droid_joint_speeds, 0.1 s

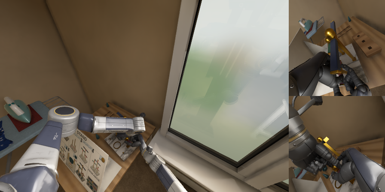R joints -30 11 -2 54 146 -24 -63, 491 145 870, 13 98 -12, 99 -13 0, 18, tips 14 24 124, 15 70 126, 7 43 68, -10 41 59, -22 41 53. L joints 19 74 -113 79 54 -89 139, 492 149 876, -3 -6 -100, -38 -92 7, 18, tips 19 -23 124, 15 -69 125, 7 -44 67, -10 -41 59, -22 -40 54. Torso joints 671. Base. Head 4 39. Camera 119 7 1543, 77 6 -63, 7 -100 0

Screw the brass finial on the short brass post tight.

[1.00, 0.35, -0.72, -0.38, -1.72, -0.77, 1.60, 0.81, 0.000, 0.000, 0.000, 0.000, 0.000, 0.000, 0.000, -0.009, 0.007, 0.000, 0.000, 0.000, -0.010, 0.015, -0.007, -0.21, -0.02, 0.11, -0.38, 0.39, -0.21, 0.47, 0.81, -0.011, 0.002, -0.001, 0.000, 0.000, 0.000, 0.000, -0.011, 0.009, 0.000, 0.013, 0.011, 0.003, 0.024, 0.018, 0.003, 0.000, 0.000, 0.00, 0.00, 0.00]
